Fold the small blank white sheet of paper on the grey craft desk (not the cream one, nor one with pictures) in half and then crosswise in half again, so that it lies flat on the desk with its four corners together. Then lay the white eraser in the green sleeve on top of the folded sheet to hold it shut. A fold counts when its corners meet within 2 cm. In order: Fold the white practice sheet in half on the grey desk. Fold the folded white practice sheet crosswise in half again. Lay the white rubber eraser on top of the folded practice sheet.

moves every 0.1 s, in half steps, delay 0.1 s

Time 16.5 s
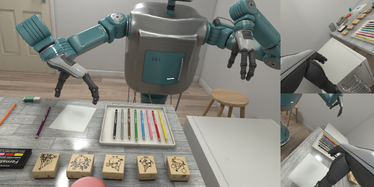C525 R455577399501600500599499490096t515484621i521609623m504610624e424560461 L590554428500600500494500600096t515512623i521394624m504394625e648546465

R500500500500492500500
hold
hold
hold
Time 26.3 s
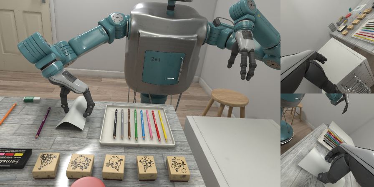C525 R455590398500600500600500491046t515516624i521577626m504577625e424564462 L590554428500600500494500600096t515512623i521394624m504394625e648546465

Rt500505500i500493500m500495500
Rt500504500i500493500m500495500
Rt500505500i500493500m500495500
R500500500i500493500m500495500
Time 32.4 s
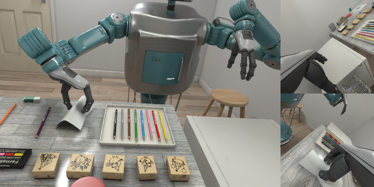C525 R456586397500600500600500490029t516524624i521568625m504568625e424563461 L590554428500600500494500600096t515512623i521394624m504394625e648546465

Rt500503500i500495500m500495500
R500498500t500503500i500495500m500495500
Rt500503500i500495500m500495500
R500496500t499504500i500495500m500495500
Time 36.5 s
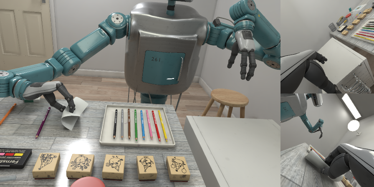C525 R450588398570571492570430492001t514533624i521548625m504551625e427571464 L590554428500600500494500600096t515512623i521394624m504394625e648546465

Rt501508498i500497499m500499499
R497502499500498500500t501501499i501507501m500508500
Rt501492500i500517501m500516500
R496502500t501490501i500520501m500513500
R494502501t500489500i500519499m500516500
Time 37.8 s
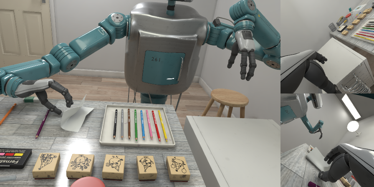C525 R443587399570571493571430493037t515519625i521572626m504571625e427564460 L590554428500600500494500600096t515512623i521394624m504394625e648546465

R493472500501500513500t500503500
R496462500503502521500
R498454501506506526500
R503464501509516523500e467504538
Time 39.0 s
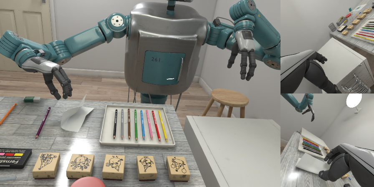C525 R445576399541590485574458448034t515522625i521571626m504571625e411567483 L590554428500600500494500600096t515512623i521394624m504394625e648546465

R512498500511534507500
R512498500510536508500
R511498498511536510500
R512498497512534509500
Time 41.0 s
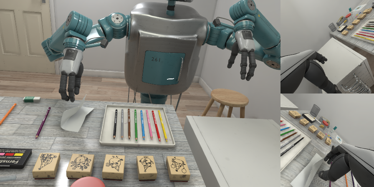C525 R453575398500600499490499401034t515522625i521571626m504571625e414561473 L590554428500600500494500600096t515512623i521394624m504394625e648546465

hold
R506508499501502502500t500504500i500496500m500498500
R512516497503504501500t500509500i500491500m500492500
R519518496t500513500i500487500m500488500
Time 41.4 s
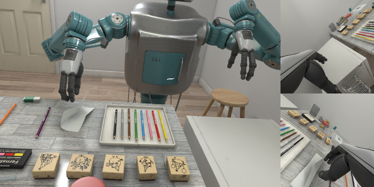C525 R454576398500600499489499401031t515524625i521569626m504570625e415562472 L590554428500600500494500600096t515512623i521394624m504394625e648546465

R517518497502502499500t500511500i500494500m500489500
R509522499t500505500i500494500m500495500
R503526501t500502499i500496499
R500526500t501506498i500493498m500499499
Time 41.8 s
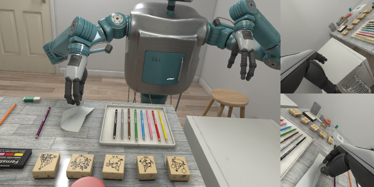C525 R457580398500600500487500401010t515535625i521560626m504559625e416563471 L590554428500600500494500600096t515512623i521394624m504394625e648546465

R500522500t500501500i500499500m500498500
R500522500
R500522500
R500522500
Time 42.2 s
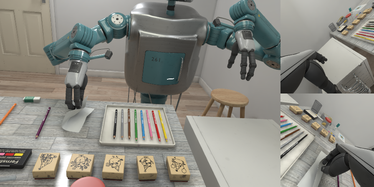C525 R457585398500600500488500401006t515536624i521557626m504557625e416566474 L590554428500600500494500600096t515512623i521394624m504394625e648546465

R500518500
R500518500
R500518500
R500518500
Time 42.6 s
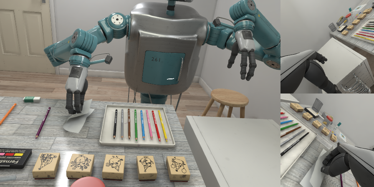C525 R457589398500600500488500401006t515536625i521557626m504557625e416567475 L590554428500600500494500600096t515512623i521394624m504394625e648546465

R500516500
R500516500
R500518500i500501499
R500520500m500501500
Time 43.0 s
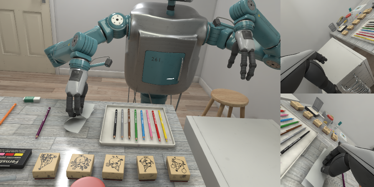C525 R457591398500600500487500401006t515536625i521557625m504557625e415568475 L590554428500600500494500600096t515512623i521394624m504394625e648546465

R500520500t500501499
Rm500501501
Ri500501501m500501501
R502510499t501504499i500502500
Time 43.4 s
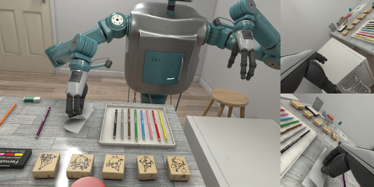C525 R456592397500600499487499401007t515535624i521557624m504557625e415568476 L590554428500600500494500600096t515512623i521394624m504394625e648546465

R503500501t501508499i500499500m500499500
R501490502t501511497i500497499m500498499
R500478500
R500462500
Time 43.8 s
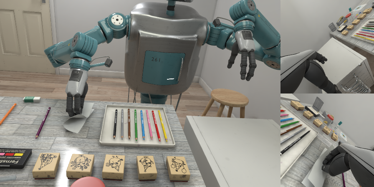C525 R457590398500600500487500401000t516544622i521555624m504555624e416567475 L590554428500600500494500600096t515512623i521394624m504394625e648546465

R500452500t500492502i500502501m500502501
R500452500
R500466500i500502501
R502484499
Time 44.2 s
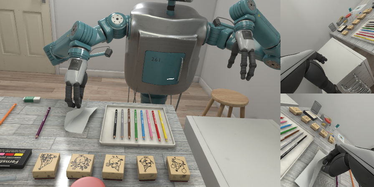C525 R457581398500600500487500401005t515537624i521557625m504557625e416564472 L590554428500600500494500600096t515512623i521394624m504394625e648546465

Re499492498
hold
hold
R500490500 L500500500
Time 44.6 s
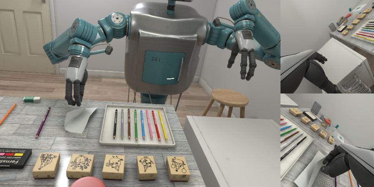C525 R457580398500600500488500401006t515536624i521557625m504557625e416563472 L590554428500600500494500600096t515512623i521394624m504394625e648546465

R498482501
R499484503
hold
hold
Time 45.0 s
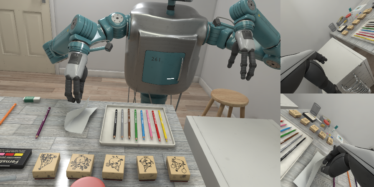C525 R457578398500600500488500401006t515536624i521557625m504557625e416562471 L590554428500600500494500600096t515512623i521394624m504394625e648546465

hold
R502502499500498500500t500494500i500506500m500507500
R502502499498496501500t500488500i500512500m500512500
R502504499498494501500t500484500i500517500m500515500
R502504499500492500500t500483500i500517500m500516500
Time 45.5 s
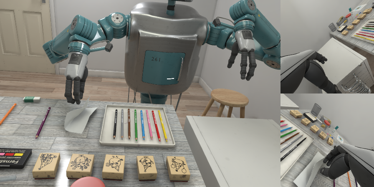C525 R457578398500600499490499401027t515526624i521568625m504568625e416562471 L590554428500600500494500600096t515512623i521394624m504394625e648546465

R502504499500490500500
R502504499498490501500
R501504502498490501500
R503504501500490500500
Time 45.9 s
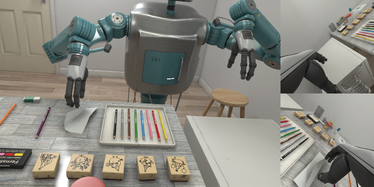C525 R457579398500600499497499400049t515515624i521579625m504579625e415563473 L590554428500600500494500600096t515512623i521394624m504394625e648546465

R502504499500490500500
R502504499500492500500
R500504500500494500500
R502504499499494498500
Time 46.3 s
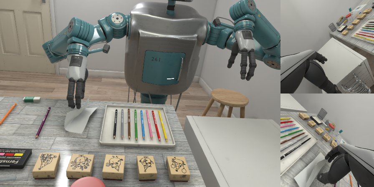C525 R458580398499600499503499400050t515514624i521579625m504579625e415563473 L590554428500600500494500600096t515512623i521394624m504394625e648546465

R502508499
R500512500
R498514501
R500512500
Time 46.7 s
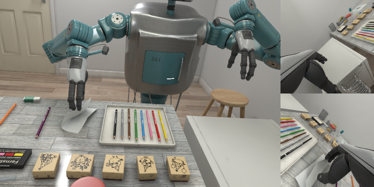C525 R458582397500600498505498400050t515514624i521579625m504579625e414563475 L590554428500600500494500600096t515512623i521394624m504394625e648546465

R504510500
R509510499
R506514499
R502518499
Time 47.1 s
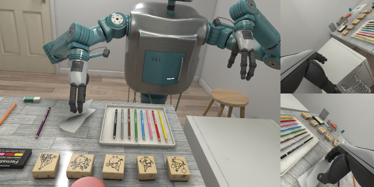C525 R459584397500600498505498400050t515514624i521579625m504579625e414564475 L590554428500600500494500600096t515512623i521394624m504394625e648546465

R500520500i500500501
R501520502
R500520500
R500520500i500499500
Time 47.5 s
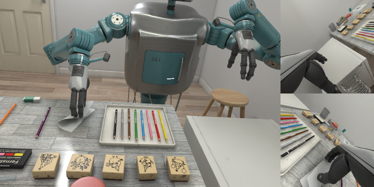C525 R459588397500600498505498400050t515514624i521580626m504579625e414566476 L590554428500600500494500600096t515512623i521394624m504394625e648546465

R500520500
R500520500
R500520500
R500518500m500500501
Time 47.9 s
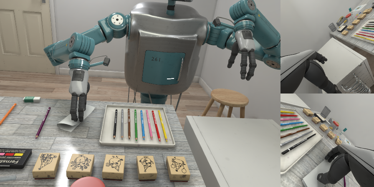C525 R459592397500600498505498400051t515513624i521579626m504579625e414567477 L590554428500600500494500600096t515512623i521394624m504394625e648546465

R500518500
R500520500
Rt500502501
hold
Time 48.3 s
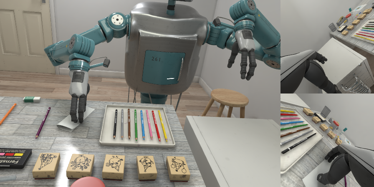C525 R459592397500600498505498400051t515513624i521579626m504579625e414567477 L590554428500600500494500600096t515512623i521394624m504394625e648546465

R500510500
R498502501
R497492502t499502500m501501500
R494484501
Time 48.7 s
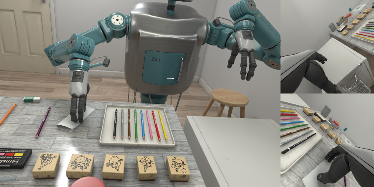C525 R459591397500600499505499400050t515514625i521579626m504580626e414567477 L590554428500600500494500600096t515512623i521394624m504394625e648546465

R489480502t499502500
R487478501
R487474501t501500500
R491472501t501499500m499499500
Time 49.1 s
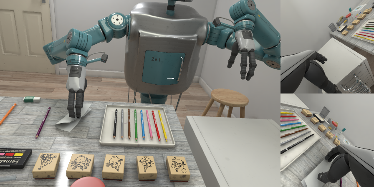C525 R456587398500600498505498400049t515516625i521579626m505580625e413564477 L590554428500600500494500600096t515512623i521394624m504394625e648546465

R496472500
R498474501
R500474500
R500476500
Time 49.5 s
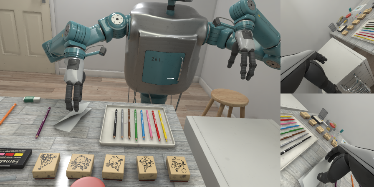C525 R456581398500600498505498400049t515515625i521579626m504579625e413563476 L590554428500600500494500600096t515512623i521394624m504394625e648546465

R500480500
R500486500
hold
hold
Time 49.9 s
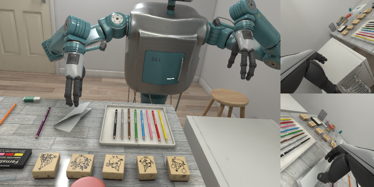C525 R456578398500600498505498400049t515515625i521579626m504579625e413562475 L590554428500600500494500600096t515512623i521394624m504394625e648546465

hold
R499500498500502500500t500495500i500505500m500505500
R499502498501504502500t500489500i500511500m500511500
R497504499501506502500t500484500i500516500m500515500
R496504500500506500500t500482500i500517500m500517500
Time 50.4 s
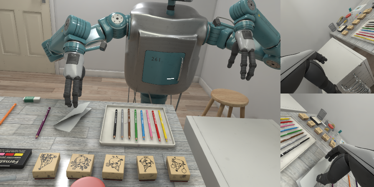C525 R455578398500600499502499400069t515505625i521589626m504589626e414562474 L590554428500600500494500600096t515512623i521394624m504394625e648546465

R495504499500506500500t500485499m500515500
R495504499500506500500i500508499
R495504499500508500500t500496499
R495506499500508500500
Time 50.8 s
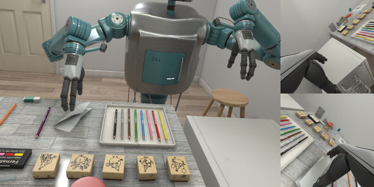C525 R454579397500600499497499400096t515491624i521602625m504604626e414562474 L590554428500600500494500600096t515512623i521394624m504394625e648546465

R495504499500506500500
R496504500500506500500
R496504500500508500500
R495506499500508500500
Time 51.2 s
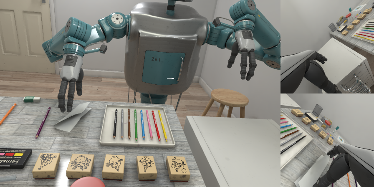C525 R453580397500600499492499400096t515490624i521602625m504604626e414562474 L590554428500600500494500600096t515512623i521394624m504394625e648546465

R495506499500506500500
R495504499500506500500
R496504500500506500500
R497504499500506500500
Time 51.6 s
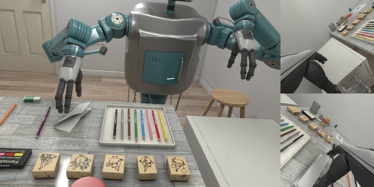C525 R452581397500600499488499401096t515490624i521602625m504604626e414563475 L590554428500600500494500600096t515512623i521394624m504394625e648546465

R497504499500506500500
R497504499
R497512499
R497522499
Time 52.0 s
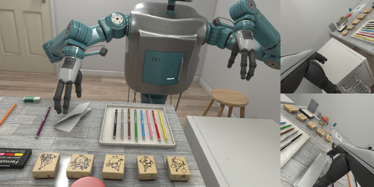C525 R452582397500600499485499401096t515490624i521602625m504604626e414563475 L590554428500600500494500600096t515512623i521394624m504394625e648546465

R500528500
R500528500
R500524500
R500524500
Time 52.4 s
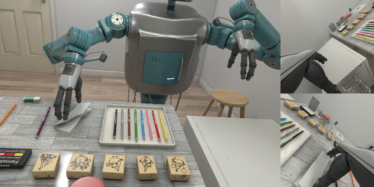C525 R451588397500600499485499401096t515490624i521602625m504604626e414565477 L590554428500600500494500600096t515512623i521394624m504394625e648546465

R500522500
R500520500
R500520500i500502499
R500518500
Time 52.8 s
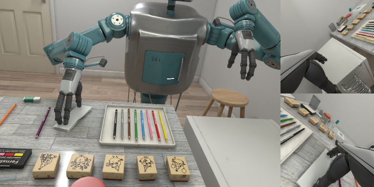C525 R451592397500600498485498401096t515490624i521602625m504604626e414566478 L590554428500600500494500600096t515512623i521394624m504394625e648546465

R500518500
R500518500i500503499
R501518502m501501500
R501516502503500501500i500504499
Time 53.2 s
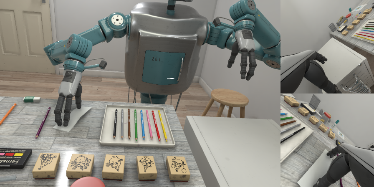C525 R451592397500600498485498401096t514489623i521601626m504603625e414567478 L590554428500600500494500600096t515512623i521394624m504394625e648546465

R501506502t501502501i500504499
R501498502i500504499
R503488501
R502482499t501501500i500501500m500501500e497488495
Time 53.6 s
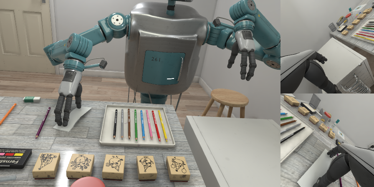C525 R451591397499600499485499401096t515490624i521605624m504604625e414566478 L590554428500600500494500600096t515512623i521394624m504394625e648546465

R500480500i500499501
R498478501
R500474500t500499500m500499500
R502472499
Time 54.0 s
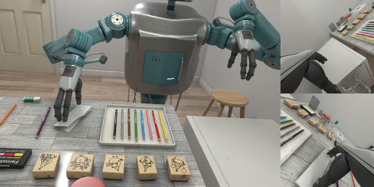C525 R451587397499600499485499401096t516491624i521604625m504605625e413564476 L590554428500600500494500600096t515512623i521394624m504394625e648546465

R502472499
R500472500
R500478500
R500486500
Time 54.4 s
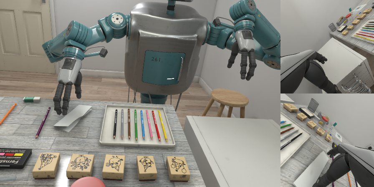C525 R452581397499600499485499401096t515490624i521604625m504604625e414562474 L590554428500600500494500600096t515512623i521394624m504394625e648546465

R500494500
hold
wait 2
Rt500505501i500492501m500494500
R499502498t500511501i500486501m500489500
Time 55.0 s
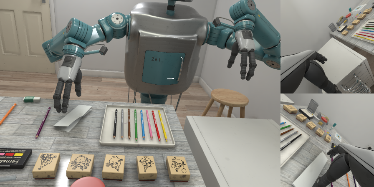C525 R452580397499600499485499401096t515490624i521604625m504604625e414562474 L590554428500600500494500600096t515512623i521394624m504394625e648546465

R496502498t500512500i500487500m500488500
R496504498t499510500i500489500m500488500
R496502498500498500500t499509499i500496500m500495500
R498502497t500504500i500496500m500495500
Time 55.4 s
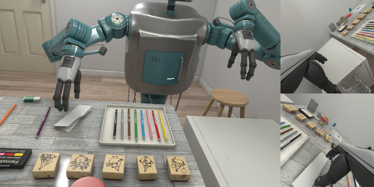C525 R451581397499600499485499401070t515504625i521588625m505589625e414562474 L590554428500600500494500600096t515512623i521394624m504394625e648546465

R498502497499498498500t500504500m500496500
R498504497i500498500m500498500
Rt500507500i500495500m500498500
R497504499t500499500i500499500
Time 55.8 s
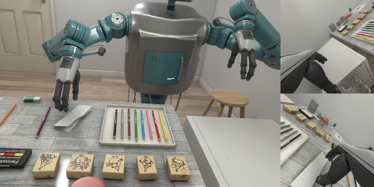C525 R451581396500600498486498401062t515509625i521585625m505586625e414562475 L590554428500600500494500600096t515512623i521394624m504394625e648546465

R498512501t500504500i500497500m500497500
R500522500t500498500i500502500m500499500
R500528500
R500528500
